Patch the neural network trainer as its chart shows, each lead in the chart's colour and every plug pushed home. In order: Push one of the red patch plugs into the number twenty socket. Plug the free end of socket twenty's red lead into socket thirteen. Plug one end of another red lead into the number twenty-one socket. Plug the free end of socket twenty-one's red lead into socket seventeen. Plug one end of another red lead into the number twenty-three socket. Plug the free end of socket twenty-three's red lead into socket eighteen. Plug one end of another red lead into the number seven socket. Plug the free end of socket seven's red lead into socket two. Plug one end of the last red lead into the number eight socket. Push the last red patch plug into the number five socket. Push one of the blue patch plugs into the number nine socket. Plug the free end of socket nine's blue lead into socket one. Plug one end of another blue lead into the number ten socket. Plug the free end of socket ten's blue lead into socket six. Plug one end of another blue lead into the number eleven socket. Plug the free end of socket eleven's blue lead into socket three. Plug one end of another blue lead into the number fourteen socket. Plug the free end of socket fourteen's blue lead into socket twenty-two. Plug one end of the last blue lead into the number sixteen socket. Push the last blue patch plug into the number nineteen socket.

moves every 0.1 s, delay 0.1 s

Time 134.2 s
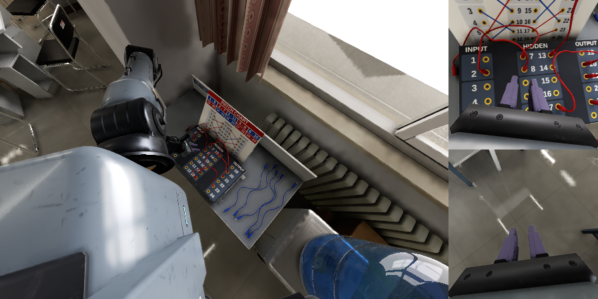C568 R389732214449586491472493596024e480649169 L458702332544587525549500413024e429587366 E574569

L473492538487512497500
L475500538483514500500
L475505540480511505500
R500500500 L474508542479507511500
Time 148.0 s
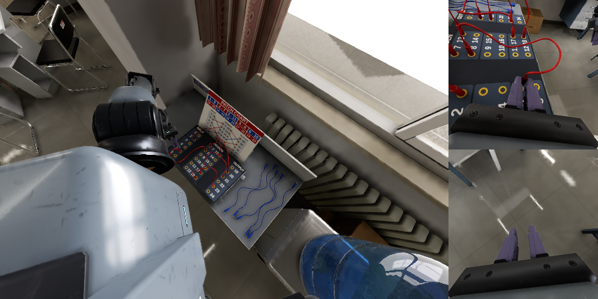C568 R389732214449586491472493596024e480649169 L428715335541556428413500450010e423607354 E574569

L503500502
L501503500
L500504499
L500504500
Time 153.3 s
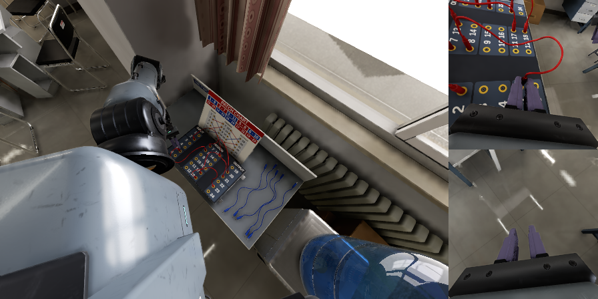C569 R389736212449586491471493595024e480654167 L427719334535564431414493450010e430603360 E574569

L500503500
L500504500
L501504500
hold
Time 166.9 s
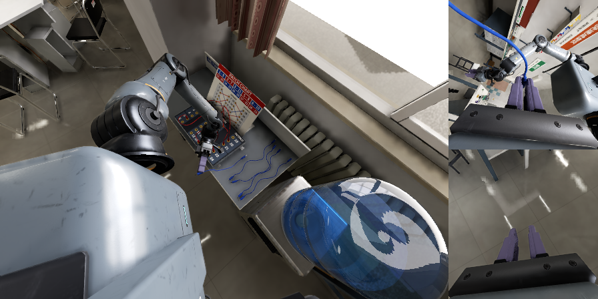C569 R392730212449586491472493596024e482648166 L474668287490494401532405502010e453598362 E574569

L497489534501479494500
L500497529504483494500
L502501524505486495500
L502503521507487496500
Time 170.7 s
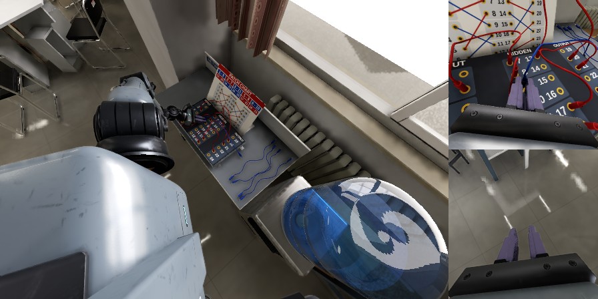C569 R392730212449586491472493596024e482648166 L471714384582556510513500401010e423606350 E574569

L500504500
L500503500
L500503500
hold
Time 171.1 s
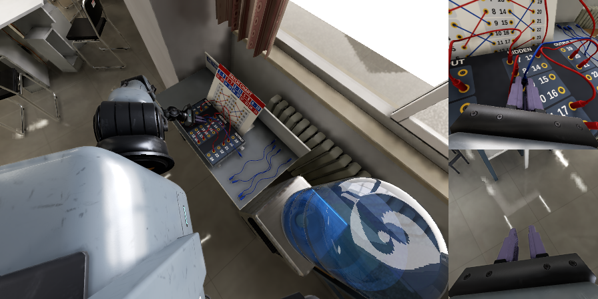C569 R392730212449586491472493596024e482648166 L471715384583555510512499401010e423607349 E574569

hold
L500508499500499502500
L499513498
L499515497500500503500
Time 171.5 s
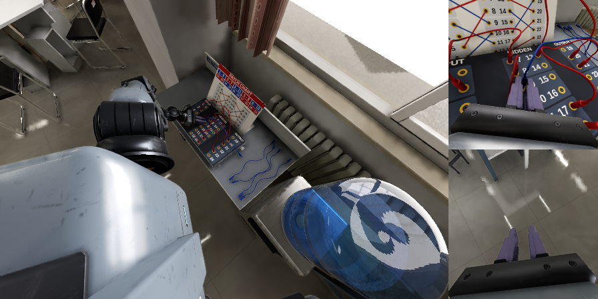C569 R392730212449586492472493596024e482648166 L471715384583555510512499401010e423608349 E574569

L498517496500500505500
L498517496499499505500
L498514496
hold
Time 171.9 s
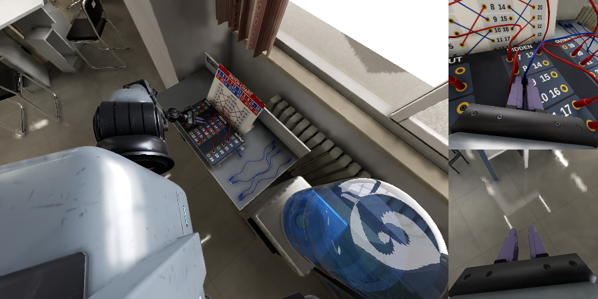C569 R392731212449586492472493596024e482648166 L471718384583555510512500401010e423611347 E574569

hold
L499507498499499503500
L500501500500499501514
L500500500
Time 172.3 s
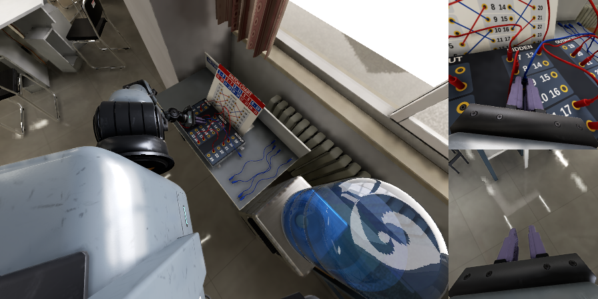C569 R392731212449586492472493596024e482648166 L471717384583555510512500401010e423611347 E574569

hold
hold
hold
hold
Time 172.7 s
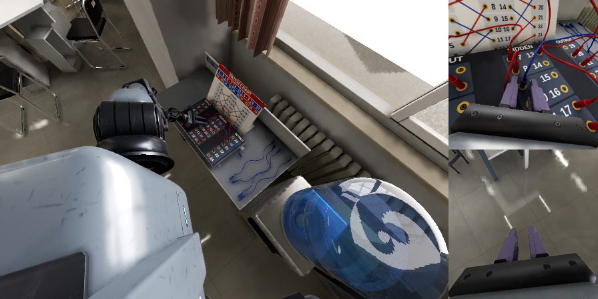C569 R392730212449586492472493596024e482648166 L471717384582556511513500401024e423610348 E574569

L495497499
L491492499499500502500
L486487499499500506500
L483481499499500510500
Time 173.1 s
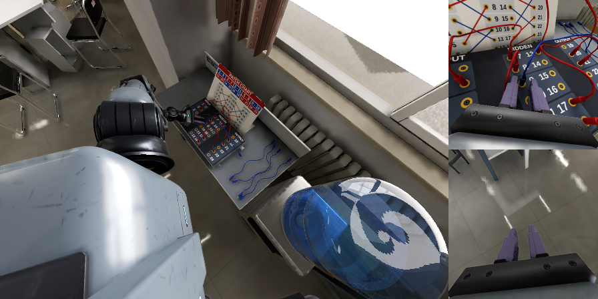C569 R392730212449586491472493596024e482648166 L468715383581558510513500401024e423607349 E574569

L482475499498500515500
L482469498497500518500
L484460498496500518500
L487452496496499516500
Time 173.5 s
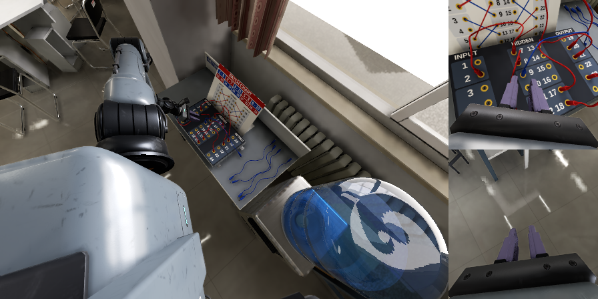C569 R392730212449586492472493596024e482648166 L460703383565575509514500401024e427582362 E574569

L492446495494495508500
L500444491491490501500e524447503
L515451482487484497500e520454499
L530462473484479495500
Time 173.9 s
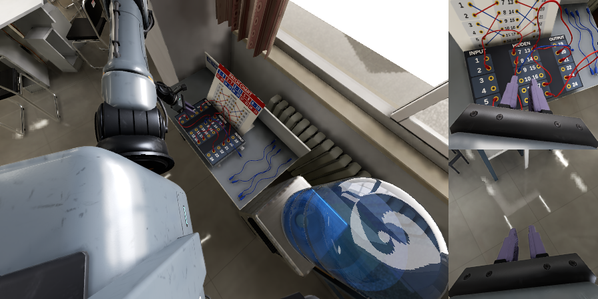C569 R392730212449586492472493596024e482648166 L458679379556583507525492404024e441554368 E574569

L540478466480476496500
L546492463478475497500
L547501463477476499500
L547505463477477501500
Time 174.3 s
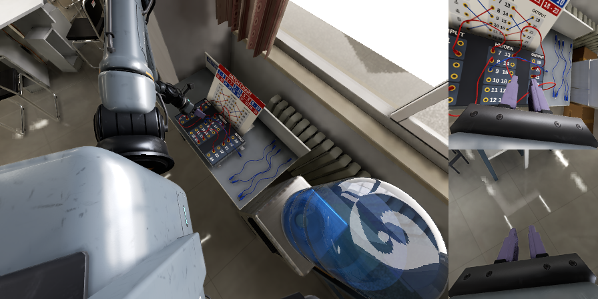C569 R390734211449586491471493595024e481651167 L473675364558582504557463427024e443545366 E574569

L546509465477478502500
L545513465477479504500
L544516466479480507500
L542518469481481509500
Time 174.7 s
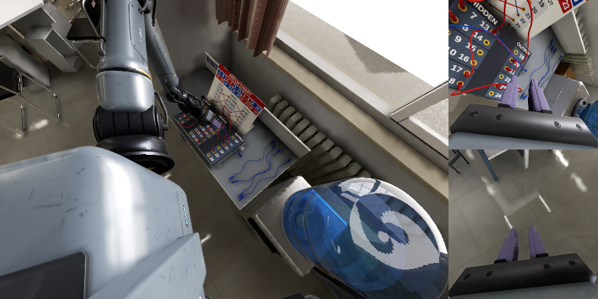C569 R390734211449586491471493595024e481651167 L493680349554584494578448466024e442547367 E574569

L536519472484482511500
L531520476488484512500
L526522480493485512500
L522523482498486511500
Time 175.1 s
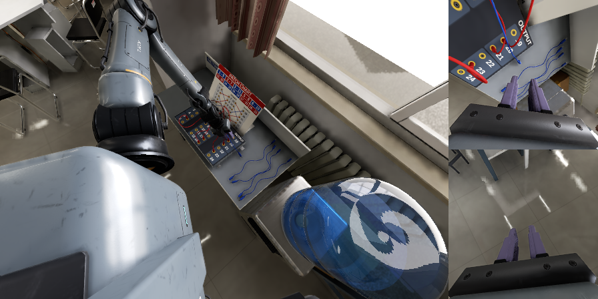C569 R390734211449586491471493595024e481651167 L507687338544589488589455496024e437564368 E574569

L520526483503486510500
L520530483506485508500
L521537480510486505500
L520543479512487503500
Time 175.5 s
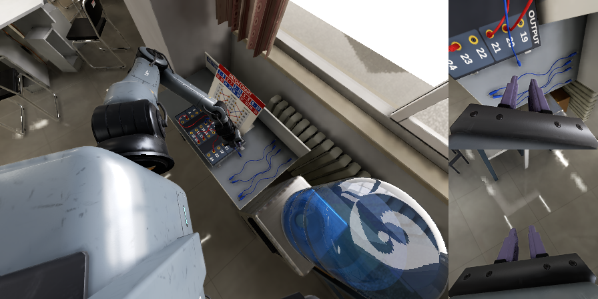C569 R390734211449586491471493595024e481651167 L519701330532595502593468519024e435596362 E574569

L516542482509491501500
L512538487506495500500
L507528493
L503517495
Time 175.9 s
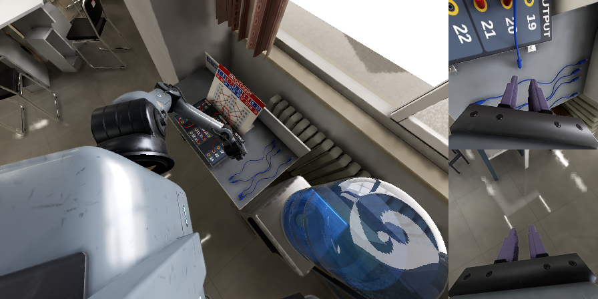C569 R390734211449586491471493595024e481651167 L526718322529594516591467526024e441620349 E574569

L501507499
hold
L500500500
hold
L500501500500499500500
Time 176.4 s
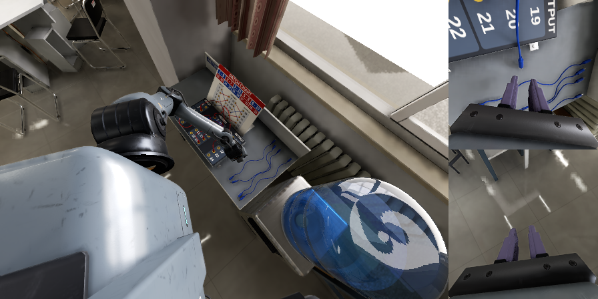C569 R390734211449586491471493595024e481651167 L526721322530594517591467526024e442623347 E574569

L500504502496495501500
L500508505490490503500
L501513509485485506500
L501516511481481508500
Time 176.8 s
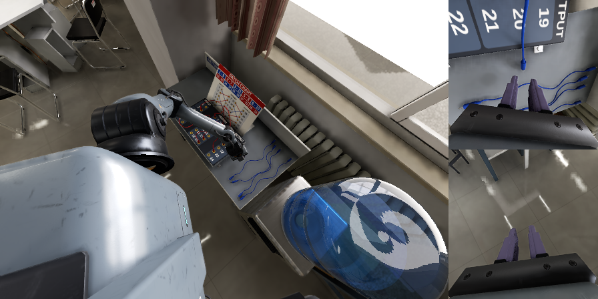C569 R390734211449586491471493595024e481651167 L526724323525596510588473539024e442625346 E574569

L500515511479479508500
L499513510481481507500
L498510507488488504500
L497507504495495502500
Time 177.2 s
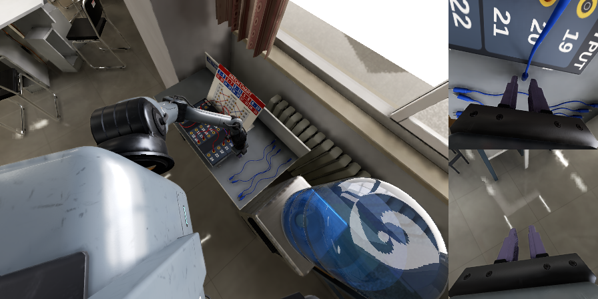C569 R390734211449586491471493595024e481651167 L526730328515598488574497567024e448629342 E574569

L497505503498498501500
L499503503500499500476
L500502502
L499501500
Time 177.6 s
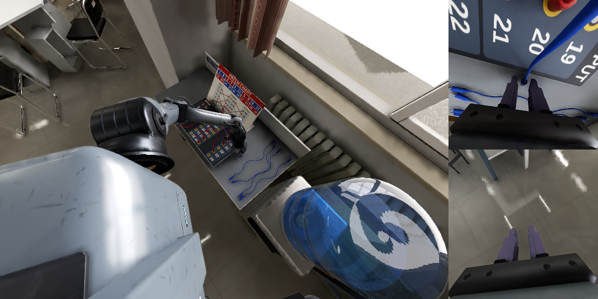C569 R390734211449586491471493595024e481651167 L525732329514598485572500569024e448630341 E574569

hold
hold
hold
hold
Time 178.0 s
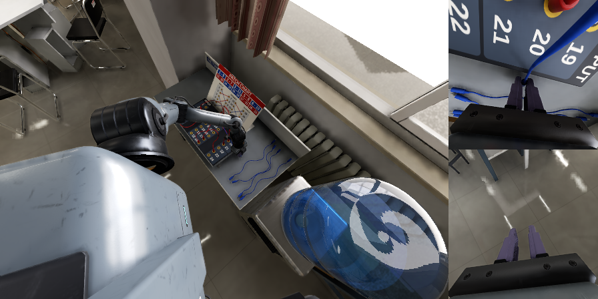C569 R390734211449586491471493595024e481651167 L525732329514598486572500569010e448630341 E574569

hold
L499494501
L498486503
L496474506501501500500
L494463509502502500500
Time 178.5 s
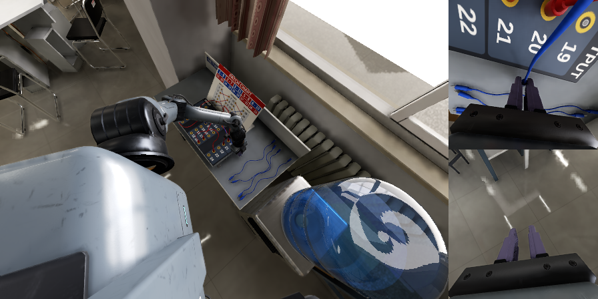C569 R390734211449586491471493595024e481651167 L525728330514598486572499569010e447629343 E574569

L490453513506504500500
L487446516510505499500
L483445518514507499500
L481447521517508499500
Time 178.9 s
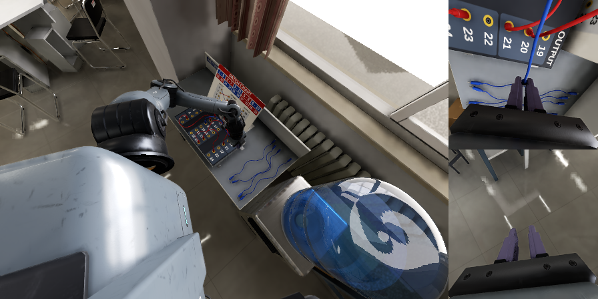C569 R390734211449586491471493595024e481651167 L520706336515599497576490564010e440618351 E574569

L479449525519508500500
L475452530520508501500
L472459536520507503500
L470466540520505505500
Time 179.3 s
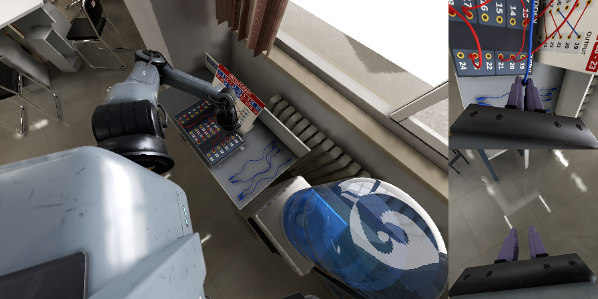C569 R390734211449586491471493595024e481651167 L509684348516596524584474548010e435597362 E574569

L468474544520504507500
L466481548518502508500
L466487551515499509500
L466490553513496510500
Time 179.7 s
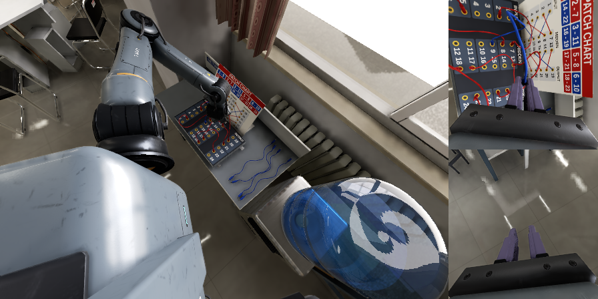C569 R390734211449586491471493595024e481651167 L495673368508587549589471536010e436574368 E574569

L467494553510493512500
L468496553507490513500
L469499554504489513500
L470503554502488513500
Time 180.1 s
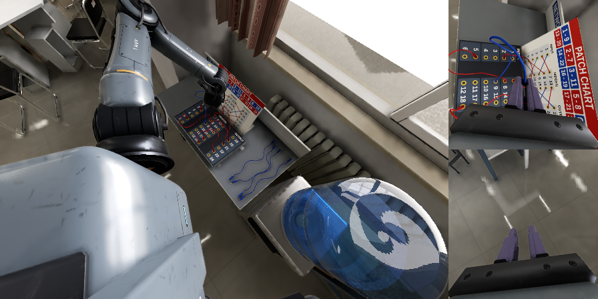C569 R390734211449586491471493595024e481651167 L481671391486579560588482543010e438565368 E574569

L473514549499488511500
L477527541497489509500
L483542530497491506500
L489554520497494504500
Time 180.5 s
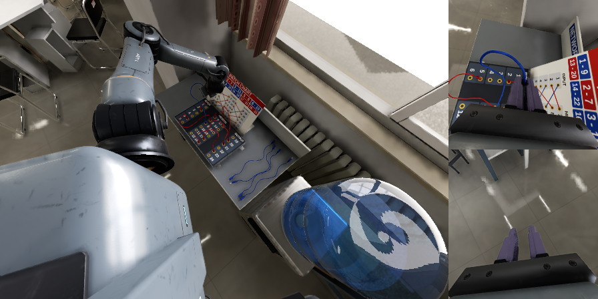C569 R390734211449586491471493595024e481651167 L470679412464576554581497558010e435580367 E574569

L493560512499497502500
L496561507500499500500
L499554503
L501545501
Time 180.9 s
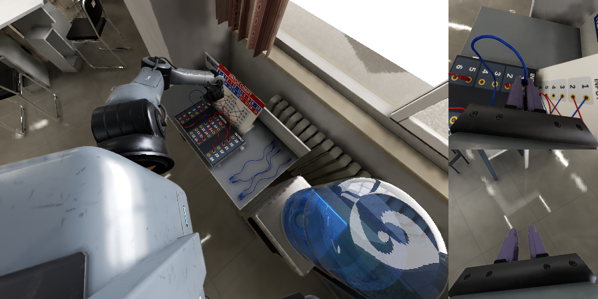C569 R390734211449586491471493595024e481651167 L466704418459576550578501563010e438602360 E574569

L502532500
L502520499
L501510498
hold
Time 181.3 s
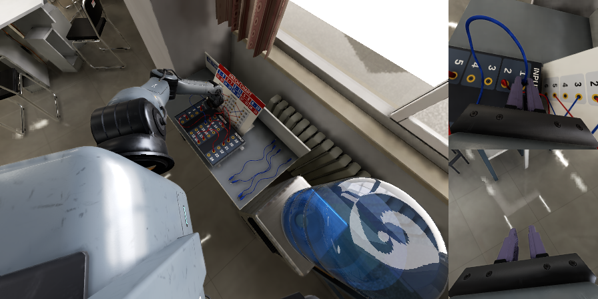C569 R390734211449586491471493595024e481651167 L466716418460576551578500562010e442611356 E574569

hold
L501500500
L501500500
hold
L501502500
L501504500
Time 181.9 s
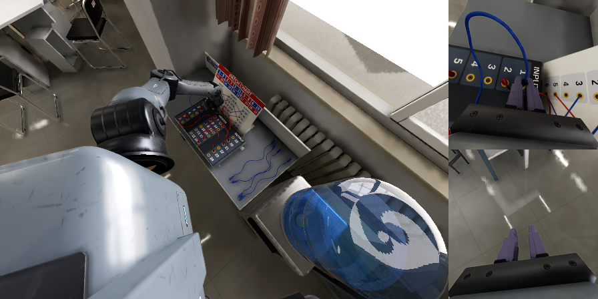C569 R390734211449586491471493595024e481651167 L466716418460576551578500562010e442611356 E574569

L500505499
L500504499
L500504500
L500504500
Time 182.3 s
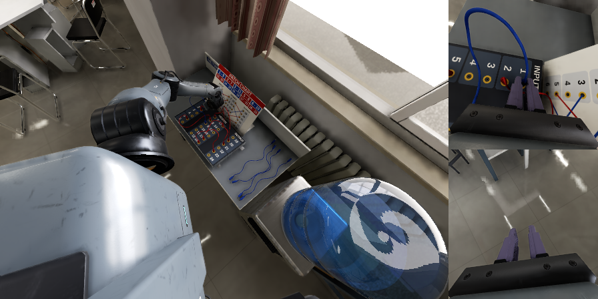C569 R390734211449586491471493595024e481651167 L466718418460576551578500562010e443612356 E574569

L500504500
L500504500
L500503500
hold
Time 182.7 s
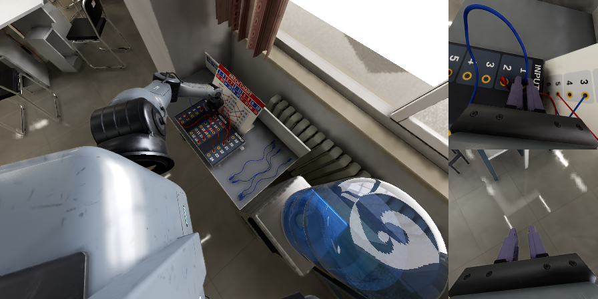C569 R390734211449586491471493595024e481651167 L466720418460576551578500562010e443613355 E574569

hold
L500507498499500499500
L501512496
L501515494498500499500
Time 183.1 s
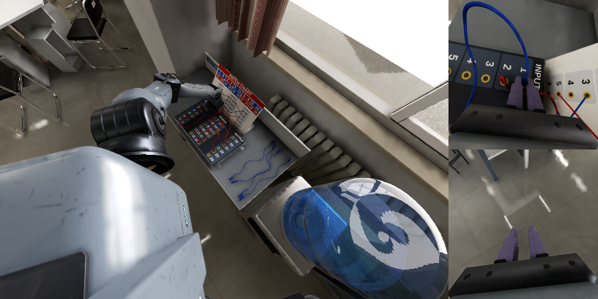C569 R390734212449586491471493595024e481651167 L466721418460576551578500562010e444614355 E574569

L501517493498501498500
L501516493
L501514492497500498500
hold
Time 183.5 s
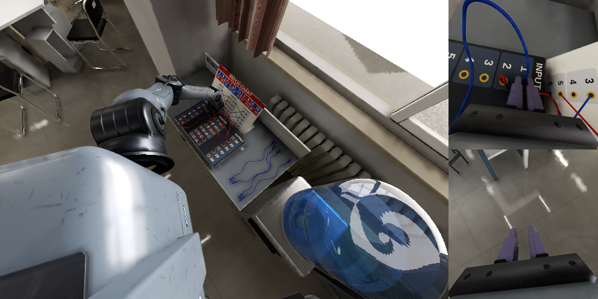C569 R390734212449586491471493595024e481651166 L466722418460576551578500562010e445615354 E574569

hold
hold
L501507496498501499500
L501501499499501499513
L501500500
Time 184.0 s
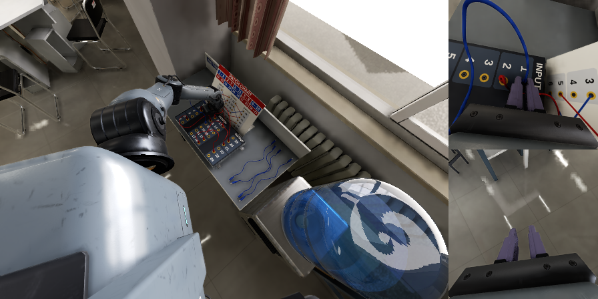C569 R390734212449586491471493595024e481651166 L466722418460576551578500562010e445615354 E574569

hold
L500500500500500500500
hold
hold
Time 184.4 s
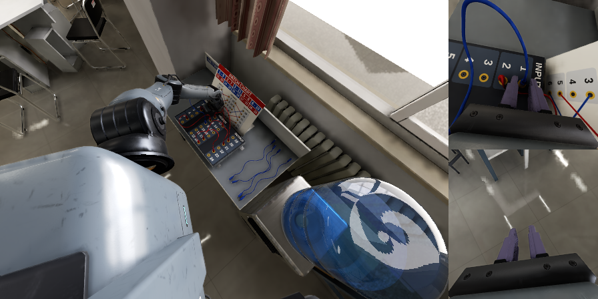C569 R390734211449586491471493595024e481651167 L466722418460576551578500562023e445615354 E574569

hold
L502496497
L505490494499500499500
L508479490496500497500
L510467487493500495500
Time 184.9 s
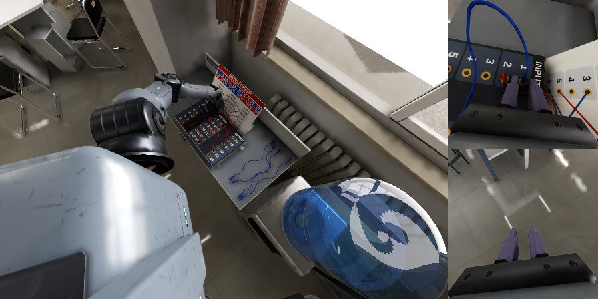C569 R390734211449586491471493595024e481651167 L468720416461577550579500562023e443614355 E574569

L511454488491500492500
L511445490490500491500
L510440495494499492500
L511440499498498493500
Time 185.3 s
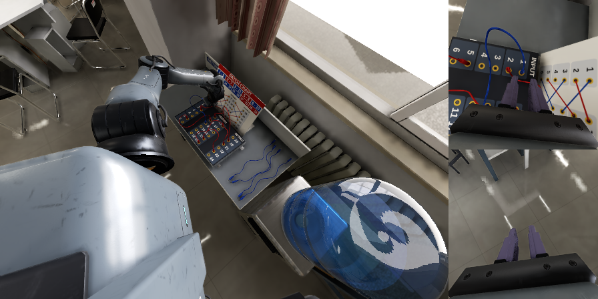C569 R390734211449586491471493595024e481651167 L472701411470586541579498561023e435598362 E574569

L516447499501497492500
L523456497502495490500
L533462491502493486500
L541465487502490482500
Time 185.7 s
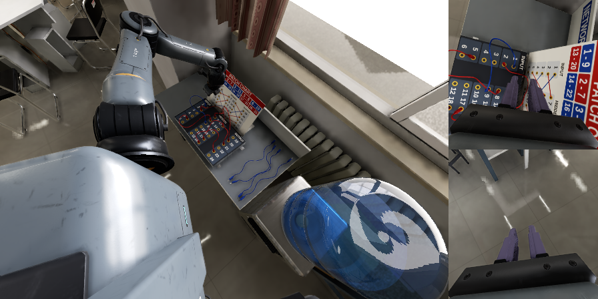C569 R390734211449586491471493595024e481651167 L480678410480589540575488565023e437571368 E574569

L546472483501485478500
L549478480499482475500
L550484477498480473500
L550488475498479472500
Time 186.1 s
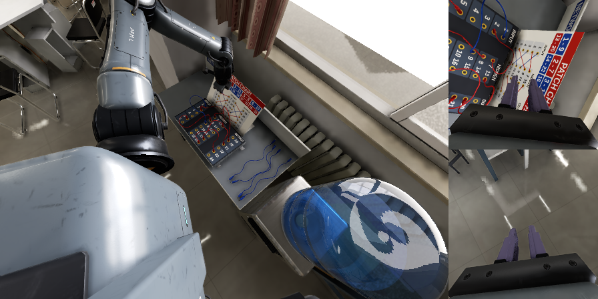C569 R390734211449586491471493595024e481651167 L497666404498591541556468576023e441555368 E574569

L548494472497477472500
L547497470496476472500
L547501469494476473500
L546504468493477474500
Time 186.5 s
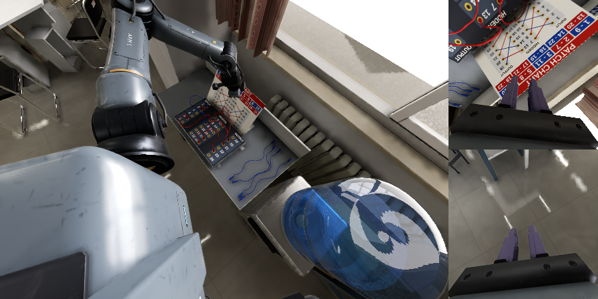C569 R390734211449586491471493595024e481651167 L521661391526587541504456590023e438563368 E574569

L545509467492477476500
L544513467492478478500
L543519468491479480500
L543524469491480483500
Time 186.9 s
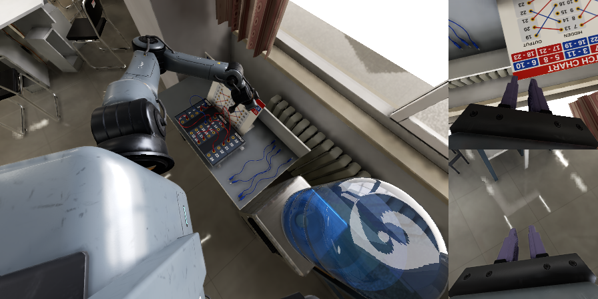C569 R390734211449586491471493595024e481651167 L541665376542580543459474587023e439592364 E574569

L542530471490482487500
L541537473490484490500
L538543478490488494500e533536476
L535547483491491498500e536528477
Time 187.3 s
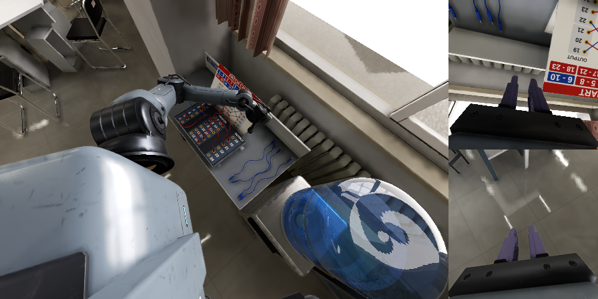C569 R390734211449586491471493595024e481651167 L560678363546577544432498573023e450618352 E574569

L531550488492495502500e538522476
L528553491493499505500e540517476
L524552496495503507500e542511478
L521550498497505509500e543506478
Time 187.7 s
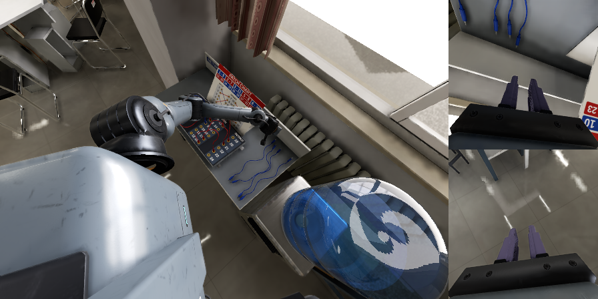C569 R390734211449586491471493595024e481652167 L573697357541583539425506566023e467629342 E574569

L517543499498506508500e540502480
L513536499499505505500e534499482
L508524500500503503500
L504514499500502502500
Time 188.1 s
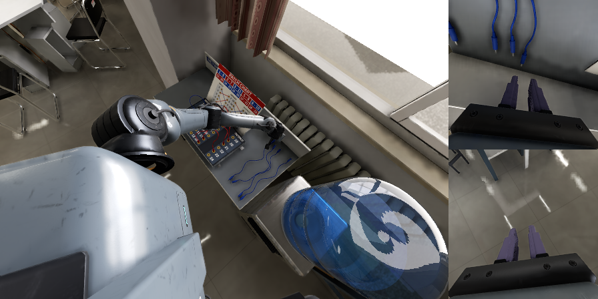C569 R392730212449586491472493596024e482648166 L586713354534588532430501572023e488626332 E574569

L502507500
hold
hold
hold
